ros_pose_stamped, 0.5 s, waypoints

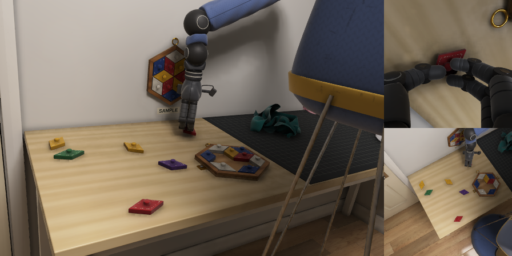R 673 -196 827, 1 0 -100, -62 78 -1, 3, tips 0 -15 158, 15 13 160, -15 8 159. Base. Camera -49 601 1216, 62 -71 -34, -72 -69 12
pose: {position: {x: 0.6735, y: -0.1959, z: 0.8271}, orientation: {x: -0.330, y: 0.944, z: -0.003, w: 0.003}}
gripper: {position: 0.0027}
thumb: {thumb_x: 0.0000, thumb_y: -0.0149, thumb_z: 0.1581}
index: {index_x: 0.0152, index_y: 0.0126, index_z: 0.1603}
middle: {middle_x: -0.0152, middle_y: 0.0082, middle_z: 0.1591}
base: {forward: 0.0000, left: 0.0000, turn_left: 0.000}

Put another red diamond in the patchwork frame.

pose: {position: {x: 0.6013, y: -0.1733, z: 0.8633}, orientation: {x: -0.397, y: 0.918, z: -0.001, w: 0.004}}
gripper: {position: 0.0000}
thumb: {thumb_x: 0.0000, thumb_y: -0.0127, thumb_z: 0.1567}
index: {index_x: 0.0152, index_y: 0.0084, index_z: 0.1585}
middle: {middle_x: -0.0152, middle_y: 0.0085, middle_z: 0.1589}
